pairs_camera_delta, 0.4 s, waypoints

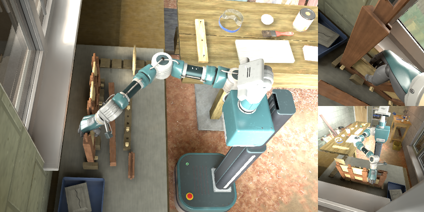R -316 136 1574, -8 49 87, -99 9 -14, 28, tips 14 24 124, 21 68 126, 4 67 125, -13 64 122, -27 69 110. Base. Camera 1615, 10 -49 -86

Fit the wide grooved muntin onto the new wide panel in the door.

position x=+15 y=-15 z=-38 grip=+25 thumb thumb_x=+1 thumb_y=-11 thumb_z=+0 index index_x=+0 index_y=+12 index_z=-1 middle middle_x=+0 middle_y=+13 middle_z=+0 ring ring_x=+0 ring_y=+17 ring_z=+0 little little_x=-1 little_y=+14 little_z=-1
